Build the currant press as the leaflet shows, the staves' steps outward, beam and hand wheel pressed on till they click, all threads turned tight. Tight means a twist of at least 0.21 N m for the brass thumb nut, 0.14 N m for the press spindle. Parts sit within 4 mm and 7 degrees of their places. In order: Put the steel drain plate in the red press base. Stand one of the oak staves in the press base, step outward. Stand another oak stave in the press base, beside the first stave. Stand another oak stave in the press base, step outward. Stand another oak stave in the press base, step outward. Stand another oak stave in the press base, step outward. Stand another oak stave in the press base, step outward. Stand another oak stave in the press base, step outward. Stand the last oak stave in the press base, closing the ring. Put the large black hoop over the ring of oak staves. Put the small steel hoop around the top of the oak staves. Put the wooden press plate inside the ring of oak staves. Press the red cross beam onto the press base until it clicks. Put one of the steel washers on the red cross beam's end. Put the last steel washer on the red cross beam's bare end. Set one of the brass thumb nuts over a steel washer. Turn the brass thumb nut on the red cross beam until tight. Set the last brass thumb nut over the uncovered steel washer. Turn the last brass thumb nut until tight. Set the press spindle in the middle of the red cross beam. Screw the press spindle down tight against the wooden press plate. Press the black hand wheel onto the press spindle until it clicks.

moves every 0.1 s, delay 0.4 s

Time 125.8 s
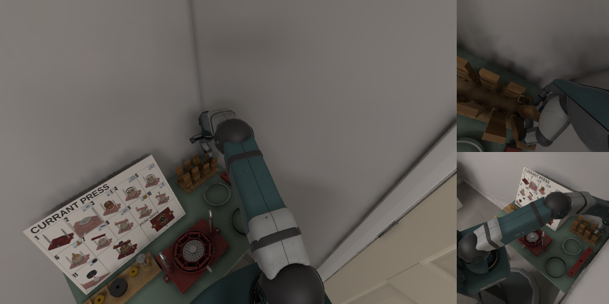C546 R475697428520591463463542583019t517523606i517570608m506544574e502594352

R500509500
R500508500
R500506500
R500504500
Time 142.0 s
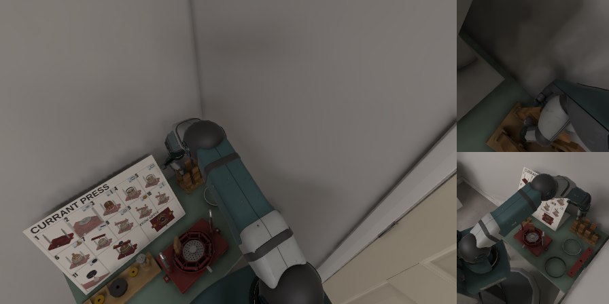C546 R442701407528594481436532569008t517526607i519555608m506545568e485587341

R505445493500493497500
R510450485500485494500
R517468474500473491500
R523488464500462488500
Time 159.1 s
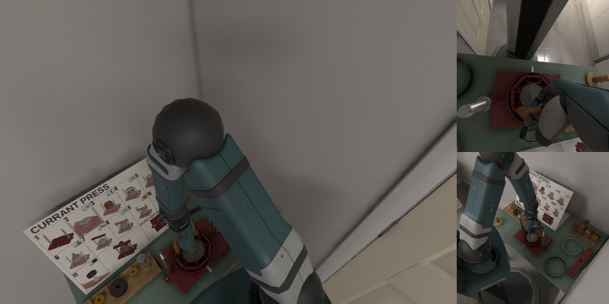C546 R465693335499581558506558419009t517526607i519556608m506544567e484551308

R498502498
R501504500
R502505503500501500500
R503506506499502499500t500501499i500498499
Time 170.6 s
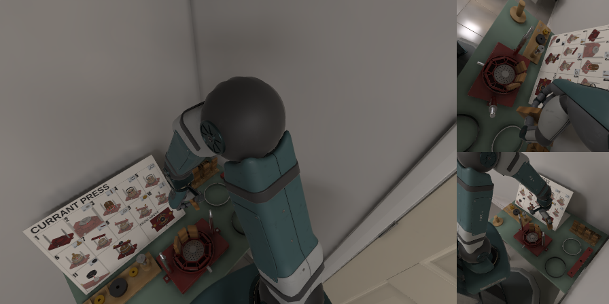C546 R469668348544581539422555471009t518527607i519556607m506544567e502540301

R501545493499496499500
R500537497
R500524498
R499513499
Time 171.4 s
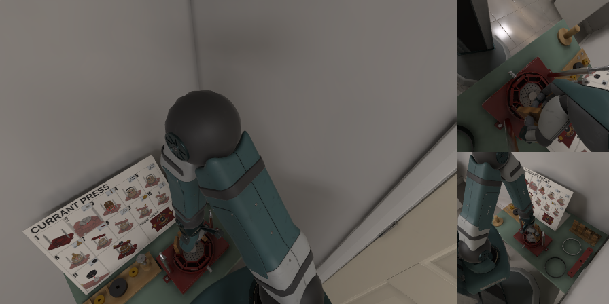C546 R474691330530579554440559446009t518527607i519556607m506544567e490546305

hold
hold
hold
R500503501501497500500
R499506502501494500500
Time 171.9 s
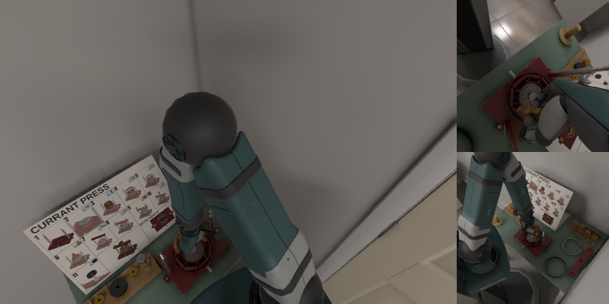C546 R474692330530579554440559446009t518527607i519556607m506544567e489547306

R499506502
R500503500
R501503497500499500500
R500503496
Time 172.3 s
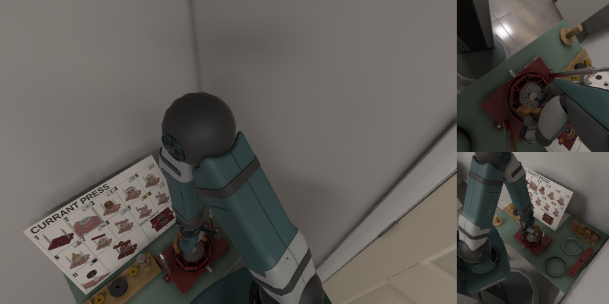C546 R474693330528579555442560445009t518527607i519556607m506544567e488548306

R500503496500499500500
R500502497500499500500
R500503500
R500504504499501499500
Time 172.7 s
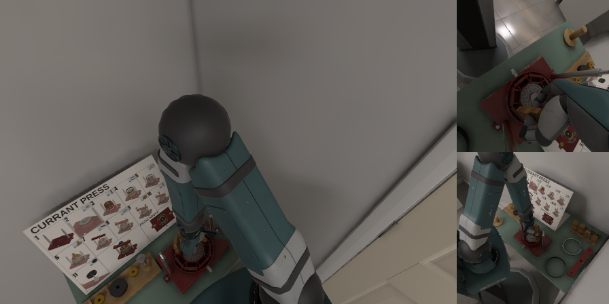C546 R473695330527578556444560443009t518527607i519556607m506544567e487549308

R501506507495503494500
R503506508490505489500t499502499i500498500
R504504510488506486500
R504502510488505487500
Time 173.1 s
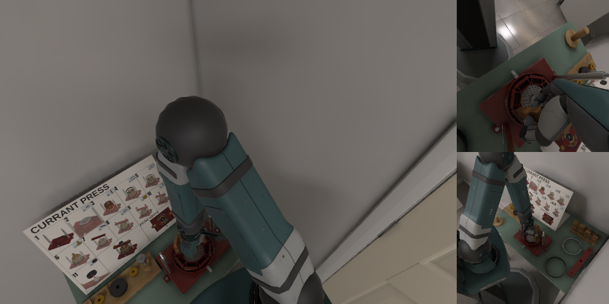C546 R473696329526578556444560443009t518527607i519556607m506544567e486550308

R503501506492503492500
hold
hold
R500500500500500500500
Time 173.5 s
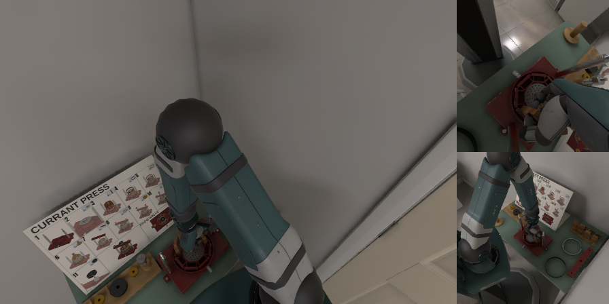C546 R475698332542580543449560438010t518526608i519558608m506544566e484554312

hold
hold
hold
Rt499502499i500497500
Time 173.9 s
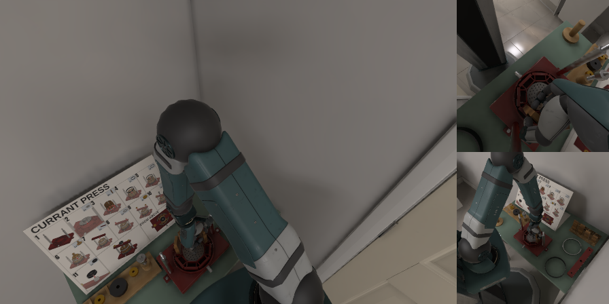C546 R476698333547579539451560436011t518526608i518559608m506544566e483556315

Rt500499500i500499500
Rt500498500i500502500
Rt500496499i500504500
Rt499492499i499513500m500500502
R500500499t499495499m500499505
Rt500500499i499507500m500500506
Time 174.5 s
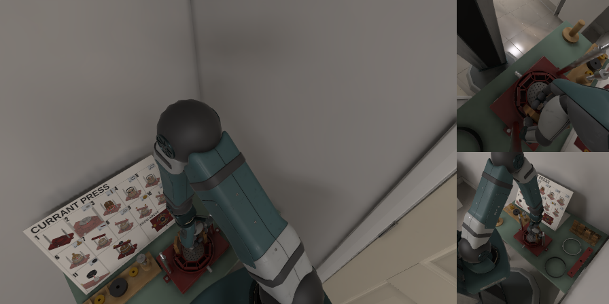C546 R476698333547579539451560436012t517525609i518559608m506544566e483556315

Rt500502499m500500505
Rt500503499
Rm500500502
hold
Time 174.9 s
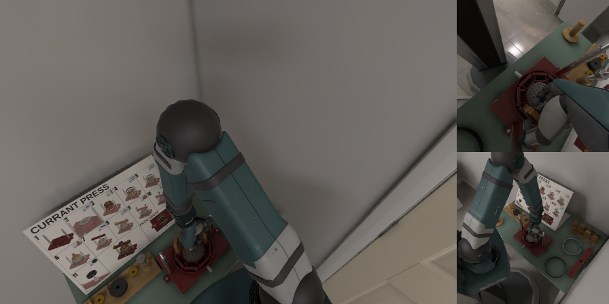C546 R476698333547579539451560436022t517520608i517570608m506544568e483556314

hold
R500492500
R500483500
R500469500
R501459500
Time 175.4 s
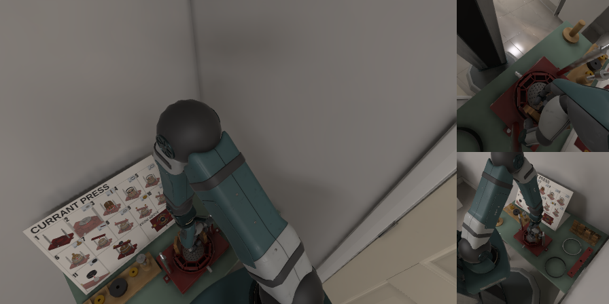C546 R476698333547580539451560436020t517522607i517571608m506544574e483556314

R500451503500502500500
R500450508500505500500i500499500
R500458522501513500500t500502499i500497499m500500499
R500471537503521501500t500499500i500499500m499500500
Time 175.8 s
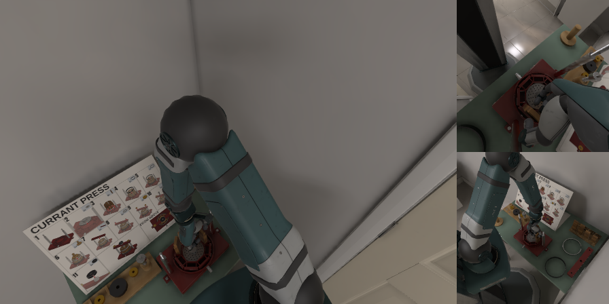C546 R476691333547580539451560436020t517522606i517571608m506544574e487551311

R499488548504527502500t500501500
R499501552504528502500t500500501m500500501
R500508554505528503500
R501511554505527503500
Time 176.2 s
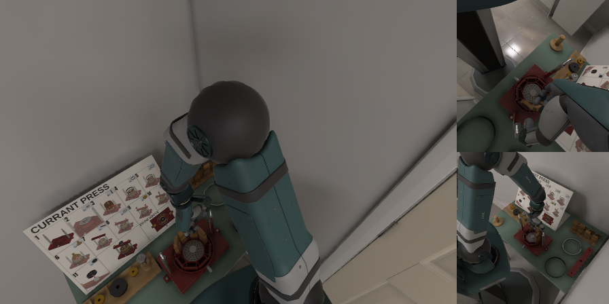C546 R476671338549579536446560442019t517523606i517570608m506544574e499541302

R502512554505527503500
R502513554505527503500
R504513554506528504500t500500499
R506514554506528504500
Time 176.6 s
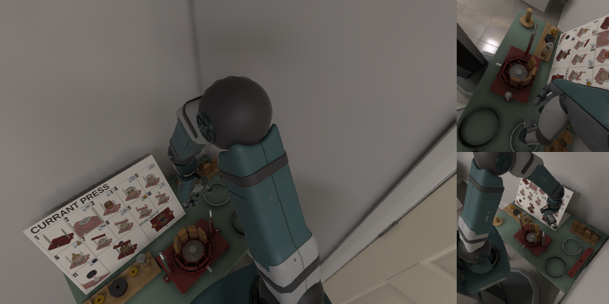C546 R476670358558579519426561471018t517524607i517570608m506544574e500545311

R507514554506528505500
R508515553506529505500
R510515552506529506500
R512515551506529506500
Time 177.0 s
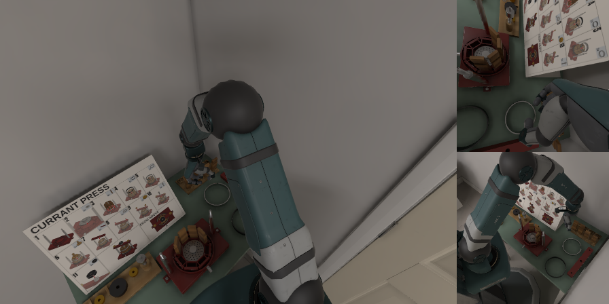C546 R478675379558581501419558506018t517524607i517570608m506544575e500553324

R511514544506525506500
R508512534505519505500
R505509522503512503500
R503506513502507502500
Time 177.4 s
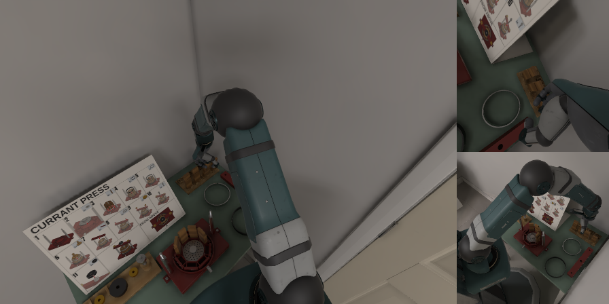C546 R481680401550585484426551543018t517524606i517570608m506544575e502564336

R502506508502504501500
R501506504501502501500
R501504502
hold
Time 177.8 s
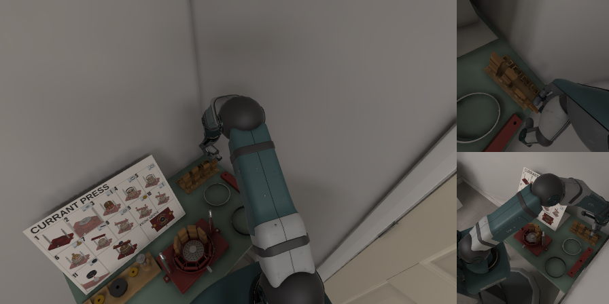C546 R484685415538589476439544566018t517524606i517570608m506544575e505573343

hold
hold
hold
hold
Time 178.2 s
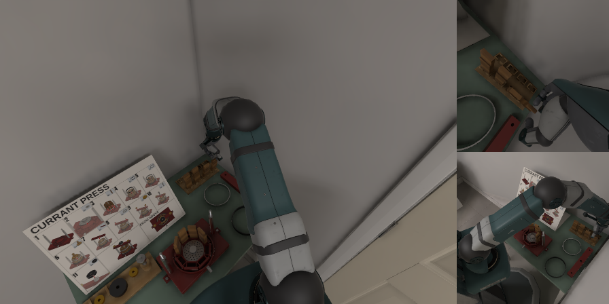C546 R484687417536590475441542569018t517524606i517570608m506544575e505575345

hold
R498506502
R497513503
R497519504
R496522504
R496523504
R496522504501499500500
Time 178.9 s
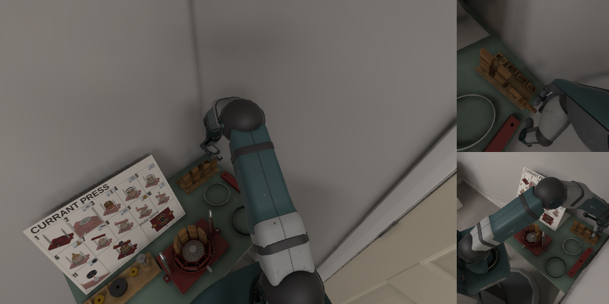C546 R484688418536590476441542569018t517524606i517570608m506544575e505575345

R497518504
R497513503
R496508503500500500500
R495503505500499500500
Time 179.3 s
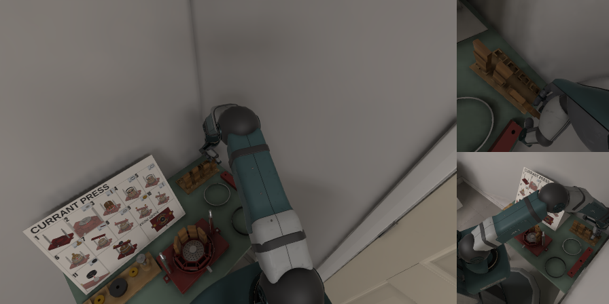C546 R482697419536590475441542569018t517524606i517570608m506544575e504582348

R495500506
R495498506
R496498503
hold
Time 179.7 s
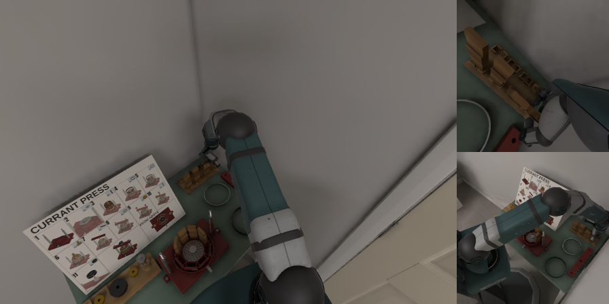C546 R481703421536590476440542568018t517524606i517570608m506544575e503588350

R500500500
Rt501505500i501495500
hold
Ri500495500
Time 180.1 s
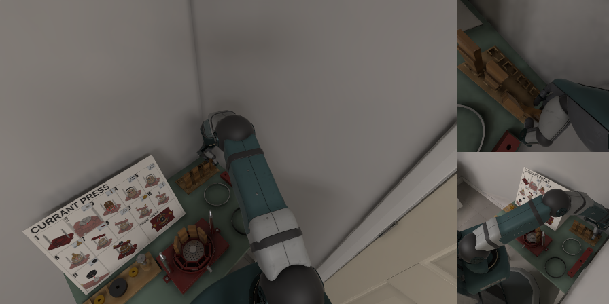C546 R479702423536590476440542568018t517524606i517570608m506544575e502590350

Rt500497500i500495500
Ri500495500
Ri501495500
Ri501495500
